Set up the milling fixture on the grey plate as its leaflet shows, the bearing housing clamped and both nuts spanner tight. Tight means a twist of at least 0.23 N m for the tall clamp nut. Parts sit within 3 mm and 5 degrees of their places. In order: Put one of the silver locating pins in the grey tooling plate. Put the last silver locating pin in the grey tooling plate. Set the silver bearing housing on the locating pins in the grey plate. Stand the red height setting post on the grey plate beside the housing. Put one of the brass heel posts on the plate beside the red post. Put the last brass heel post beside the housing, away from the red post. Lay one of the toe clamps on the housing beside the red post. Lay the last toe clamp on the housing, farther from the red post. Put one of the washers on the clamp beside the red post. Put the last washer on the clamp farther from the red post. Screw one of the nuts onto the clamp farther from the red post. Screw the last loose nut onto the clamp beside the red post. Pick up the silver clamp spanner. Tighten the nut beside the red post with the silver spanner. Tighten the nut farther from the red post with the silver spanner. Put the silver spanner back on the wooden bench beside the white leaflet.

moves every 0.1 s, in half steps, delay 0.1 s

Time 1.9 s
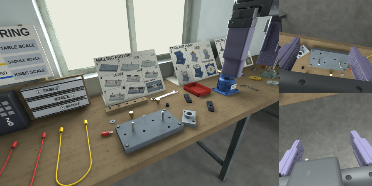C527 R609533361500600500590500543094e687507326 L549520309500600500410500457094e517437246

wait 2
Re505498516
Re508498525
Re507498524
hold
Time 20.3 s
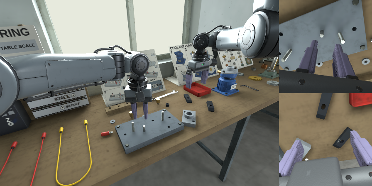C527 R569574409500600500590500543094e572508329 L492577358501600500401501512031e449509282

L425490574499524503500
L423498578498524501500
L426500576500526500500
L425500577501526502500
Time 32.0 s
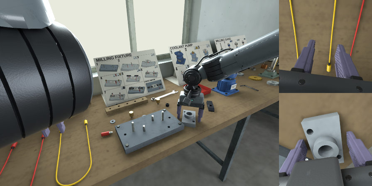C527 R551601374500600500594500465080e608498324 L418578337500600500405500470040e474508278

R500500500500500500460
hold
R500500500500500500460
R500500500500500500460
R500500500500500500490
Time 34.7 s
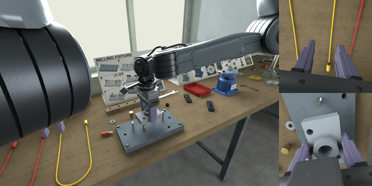C527 R503585361500600500543500410058e586510343 L418578337500600500405500470040e474507278

hold
hold
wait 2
R500500500
R500506500
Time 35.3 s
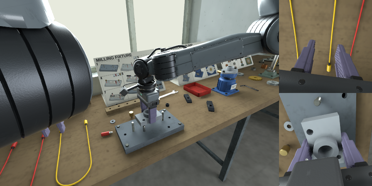C527 R503586361500600500543500410058e586510343 L418578337500600500405500470040e474507278

R500510500501502502500
R500510500
R500510500
R500508500
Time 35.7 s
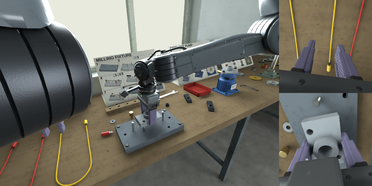C527 R503588361499600500542500409058e585509341 L418578337500600500405500470040e474507278

R500508500
R500510500
R500510500
R500508500
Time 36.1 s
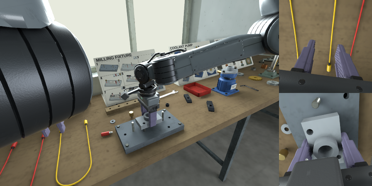C527 R503590361499600500542500409058e585509340 L418578337500600500405500470040e474507278

R500508500
R500510500
R500510500
R501508502
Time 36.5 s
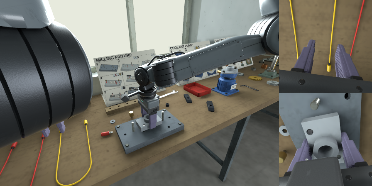C527 R503593361499600500542500409058e584509338 L418578337500600500405500470040e474507278

R501508502
R500510500
R500508500
hold
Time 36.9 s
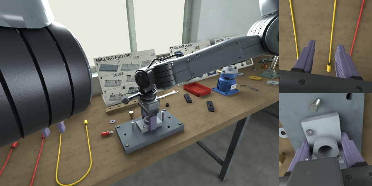C527 R502595361500600500543500410058e582509338 L418578337500600501405500470040e473507278

hold
R500498500
hold
hold
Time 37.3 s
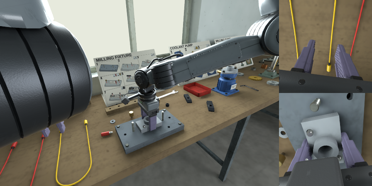C527 R502595361499600500542500409058e582509338 L418578337500600500405500470040e474507278

hold
hold
R500500500500500500514
R500500500500500500510
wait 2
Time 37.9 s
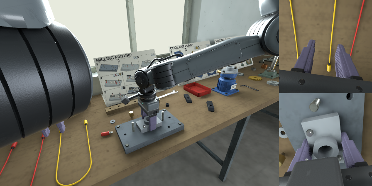C527 R502595361500600500542500409069e582509338 L418578337500600501405500470040e474507278

hold
hold
R500494500
R500472500
R506450503500498500472
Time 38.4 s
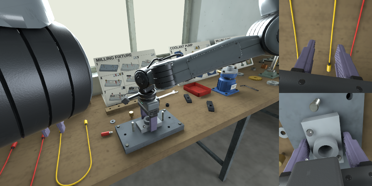C527 R502594361500600500542500409068e584509339 L418578337500600500405500470040e474507278

R530444515500486500500
R555450530500472500500
R577468540500462500500
R587484546500456500500
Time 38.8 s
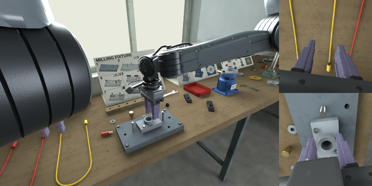C527 R511582366499600500555501417040e596507341 L418578337500600501405500470040e474507278

R591490548499454498500
R592488550502454499500
R592488550502454499500
R592490550500454500500
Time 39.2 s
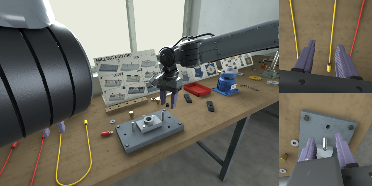C527 R531579376499600500581501441040e605500327 L418578337500600501405500470040e474507278

R589490549500454500500
R591488548502454499500
R592488550502456499500
R585490545501460497500
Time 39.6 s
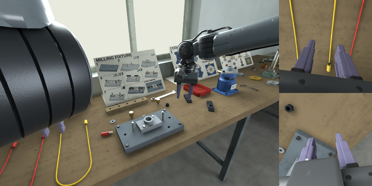C527 R551577387499600500596501473040e593497311 L418578337500600501405500470040e474507278

R563494532501468497500
R542496524500478500500
R520498511500490500500
hold
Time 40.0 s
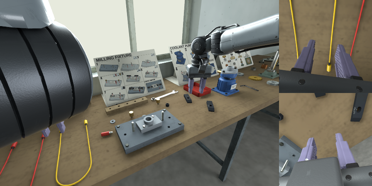C527 R563576393499600500600501494040e581499309 L418578337500600501405500470040e474507278

hold
R501500502
B500499500
B498493500
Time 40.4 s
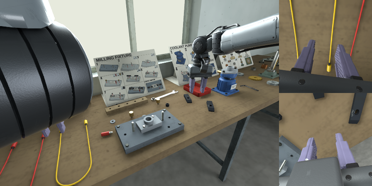C527 R564576394499600500600501494040e582499309 L418578337500600500405500470040e474507278

B494482500
B489469500
B486458500
B484450500
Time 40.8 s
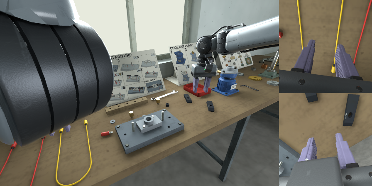C527 R573576395499600500600501494040e595499311 L428578338500600500405500470040e487507279

B482445500
B480442500
B480441500
B482444500
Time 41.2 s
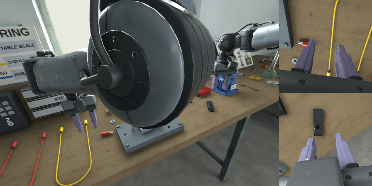C527 R596576398499600500600501494040e615499313 L451578341500600501405500470040e506507282

B484450500
B486457500
B488466500
B492477499
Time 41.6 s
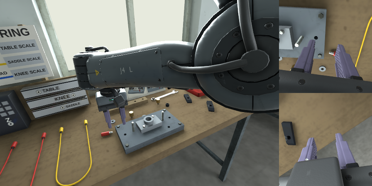C527 R623576401499600500600501494040e642499317 L477578344500600500405500470040e534507285

B496489499
hold
hold
hold
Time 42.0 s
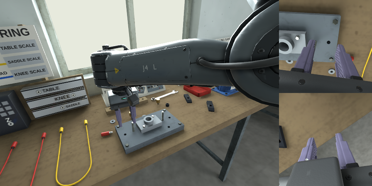C527 R627576401499600500600501494040e645499317 L481578345500600500405500470040e537507285

hold
hold
hold
L490502503500518500503
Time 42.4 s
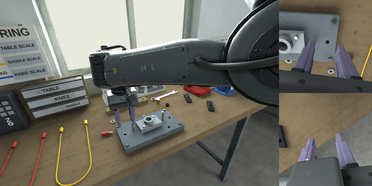C527 R627576401499600500600501494040e645499317 L481578345500600500405500470040e537507285

L478502506503536501500
L467502510504550500500
L464504510504560500500
L462506511504564500494
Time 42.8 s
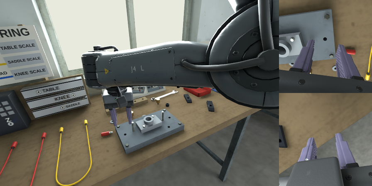C527 R627576401499600500600501494040e645499317 L477578346500600502400501493043e531509288

L461506509504564500500e435502504
L460504512504564500500e433498505
L463504512503564498504
L463506512505564497500
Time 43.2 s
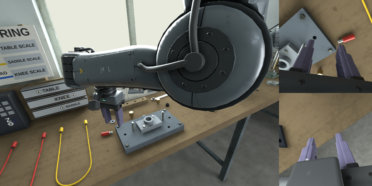C527 R627576401499600500600501494040e645499317 L468580349503600505412500548043e513509288

L460508512507564496500
L459512513508564493500e403474497
L460516514509562488500e386460500
L457522514509556481500e382452516
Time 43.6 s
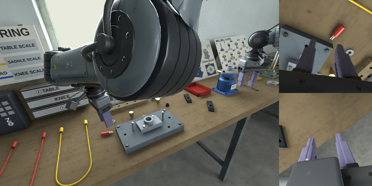C527 R627576401499600500600501494040e645499317 L460582351509599507441500580037e498505288

L459530513509550476500e389450540
L466528509508536479500e416460550
L475522505508520482500e449474551
L489512502505510488500
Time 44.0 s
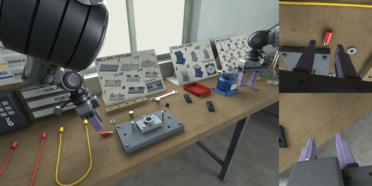C527 R627576401499600500600501494040e645499317 L451588354528596507476500597037e473494298

hold
hold
hold
L505518504498498501500
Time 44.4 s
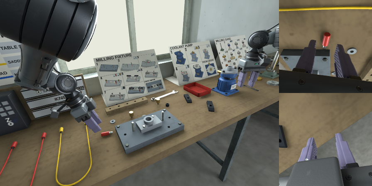C527 R627576401499600500600501494040e645499317 L450589354532594507479500598037e472494299

L508536505
L512542505
L512540505
L511534503
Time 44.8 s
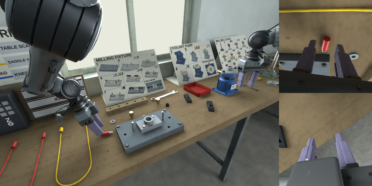C527 R627576401499600500600501494040e645499317 L452596355532595507478500598037e473495304

L508526502
L504514502
hold
L500500500
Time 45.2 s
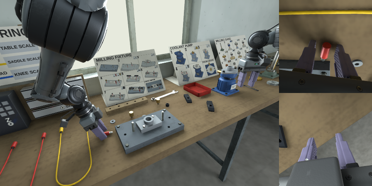C527 R627576401499600500600501494040e645499317 L453601355532595507478500597037e474496305

L499500498500498500462
L500500500
hold
hold
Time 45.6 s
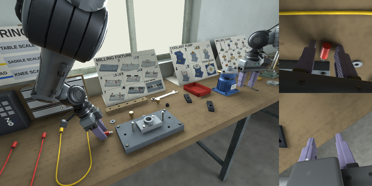C527 R627576401499600500600501494040e645499317 L453601355531595507477500597030e474496305

hold
hold
hold
hold
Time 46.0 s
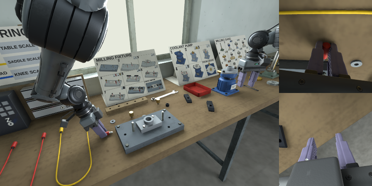C527 R627576401499600500600501494040e645499317 L453601355532595507477500597014e474496305

L497474499500502500500
L496448498499508503500
L509442492499526510500
L530448492497546515500
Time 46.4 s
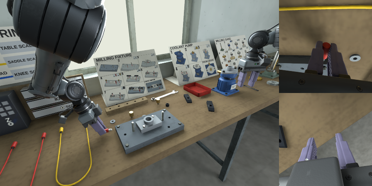C527 R627576401499600500600501494040e645499317 L453594355529595505482500598014e474495299

L545462494500556519500e485482455
L548476495502560520500e477476458
L549482492504560519500e489482462
L551484496507560519500
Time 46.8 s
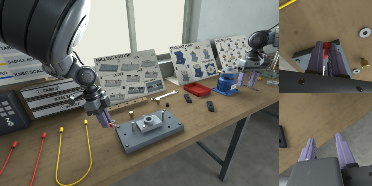C527 R627576401499600500600501494040e645499317 L462586354515599496525500597014e471491289

L553484499509560520500
L550482498511560519500
L549480501514560515500
L550482503515560514500
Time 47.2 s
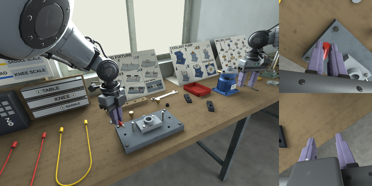C527 R627576401499600500600501494040e645499317 L474582353499600500566501575014e470487281

L553482503520558514500
L555482502523556512500
L559486505528554512500
L562488507534550510500
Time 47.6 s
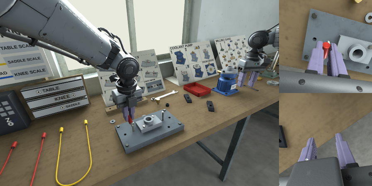C527 R627576401499600500600501494040e645499317 L484579354492599515590500544014e467481274

L564490506540540509500
L560494507545530509500
L562498507551524507500e538510462
L566500510557516506500e560530460
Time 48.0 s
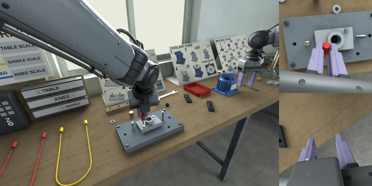C527 R627576401499600500600501494040e645499317 L500576356495588548599499511014e469475264

L568502509564508506500
L568504509566502505500
L564510506563500505500
L560520504560500504500
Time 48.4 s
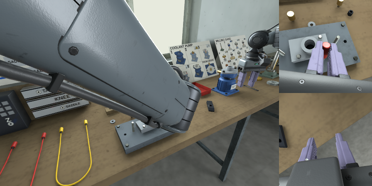C527 R627576401499600500600501494040e645499317 L515577357496557582600500505014e487486259

L548528502546500503500
L528534500523500500500
L507530500
L498516501
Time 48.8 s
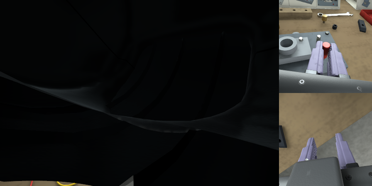C527 R627576401499600500600501494040e645499317 L524583357495532595600500505014e502496263

hold
hold
hold
L499502498
L499508498498500501500
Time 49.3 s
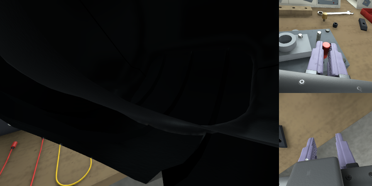C527 R627576401499600500600501494040e645499317 L524585358495532595600500505014e502496263

L501510497497500499500
L502510499497500499500
L502512499
L500512500
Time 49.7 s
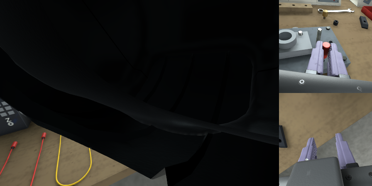C527 R627576401499600500600501494040e645499317 L524586357495534594600500505014e502496264

L500512500
L500510500
L500512500
L500512500
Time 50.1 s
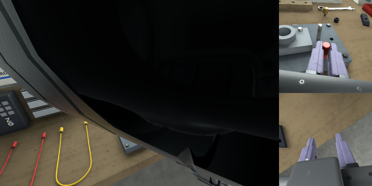C527 R627576401499600500600501494040e645499317 L524589357495534594600500505014e504497265

L500510500
hold
L500500500500500500500
L500500500497500499500
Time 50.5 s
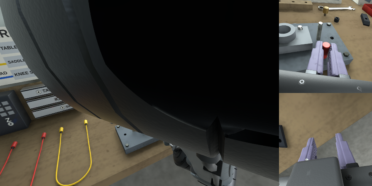C527 R627576401499600500600501494040e645499317 L524590357495532594600500505014e505498266

hold
hold
hold
hold
L498500501500500500514
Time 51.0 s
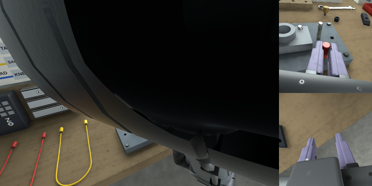C527 R627576401499600500600501494040e645499317 L524590357495533594600500505014e504498266

L498500501498500501512
hold
hold
L500498500
L502480496
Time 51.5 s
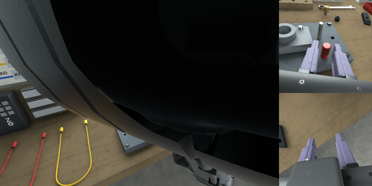C527 R627576401499600500600501494040e645499317 L523590357495534594600500505027e504498265

L502456492
L499444487495500499500
L498444485486500499500
L499460482469500499500
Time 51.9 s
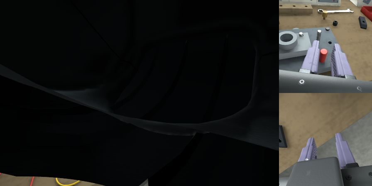C527 R627576401499600500600501494040e645499317 L524580355495537593600500505026e496491259

L501476478452500498500
L503486473440500496500
L502490471435500496518
L502494476435498496500
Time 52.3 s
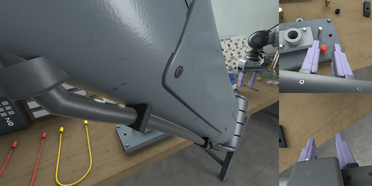C527 R627576401499600500600501494040e645499317 L524576351496565576600500506026e486483256

L501494486435496496500
L497500518446490495500
L492508558460480496500e532556546
L491512584473474497500e564574550
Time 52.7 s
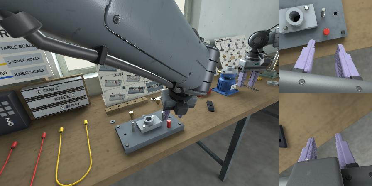C527 R627576401499600500600501494040e645499317 L523575350496593536599500511044e484487263

L491516596480474498500e586580556
L491518598484474496500
L491518598485472495500
L492516597487472494500
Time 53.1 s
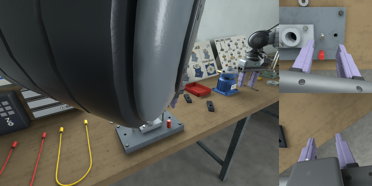C527 R627576401499600500600501494040e645499317 L522578369493597522596501528044e499500273

L493516599487474494500
L493516599487474494500
L493514599487474494500
L493514595487476494500
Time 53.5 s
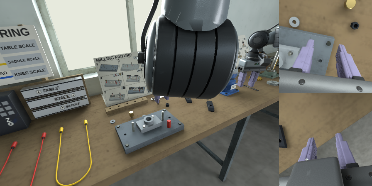C527 R627576401499600500600501494040e646499317 L520582393495600509587500550044e517511303

L494512587489476493500
L497510569491480493500
L498508548495488496500
L498504524499494498500
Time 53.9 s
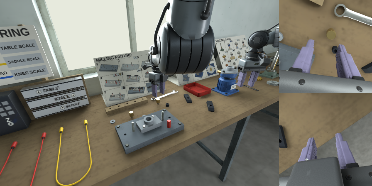C527 R627576402499600500600501494040e646499317 L519584409499600500578500562044e521510321

L499500505500498500500
hold
L500500500
L498502501
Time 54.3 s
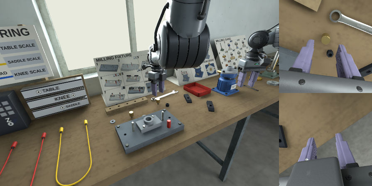C527 R627576401499600500600501494040e645499317 L519585412500600500577500564044e521510324

L498516501
L500534500
L500542500501498502500e503498510
L500542500
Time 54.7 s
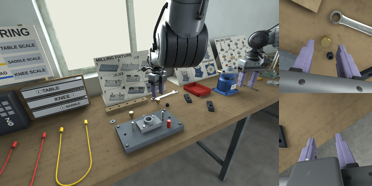C527 R627576401499600500600501494040e645499317 L518590412500600500577500564044e521509326

L502536499
L500528500
L500516500
L500506500
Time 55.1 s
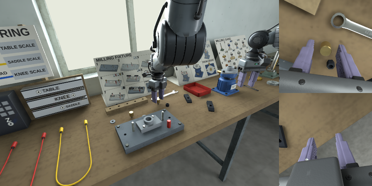C527 R627576401499600500600501494040e645499317 L519597412499600500576501565044e521509328

hold
L498500501500500500460
L500500500500500500460
L500500500500500500460
